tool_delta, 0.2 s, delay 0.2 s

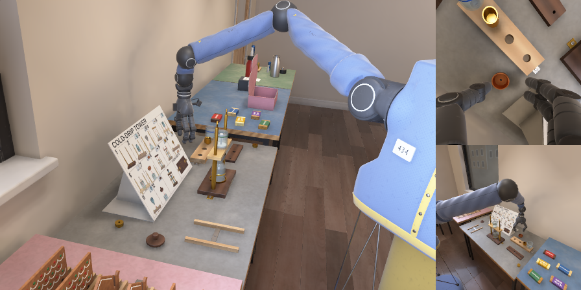R -116 637 1527, 2 100 -1, 46 -1 -89, 66, tips 0 -45 177, 15 43 178, -15 43 178. Base. Camera 744, 2 40 91, 100 -6 0

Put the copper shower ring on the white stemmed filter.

R484475543502499507501t500500500i500500500m500500500
